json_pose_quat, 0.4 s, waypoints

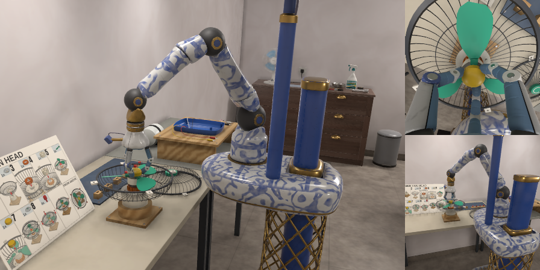R 392 310 162, 0 0 -100, -6 -100 0, 35, tips 0 -25 146, 26 8 146, -15 19 145. Base. Camera -199 1497 682, 28 -92 -28, -95 -30 4
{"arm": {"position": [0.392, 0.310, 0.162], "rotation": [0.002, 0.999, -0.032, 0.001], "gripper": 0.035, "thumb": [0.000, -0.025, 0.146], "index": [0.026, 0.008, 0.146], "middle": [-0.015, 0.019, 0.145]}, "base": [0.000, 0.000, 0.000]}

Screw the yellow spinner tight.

{"arm": {"position": [0.395, 0.310, 0.164], "rotation": [0.002, 1.000, 0.021, 0.001], "gripper": 0.020, "thumb": [0.001, 0.004, 0.131], "index": [-0.018, -0.002, 0.118], "middle": [0.013, -0.018, 0.114]}}
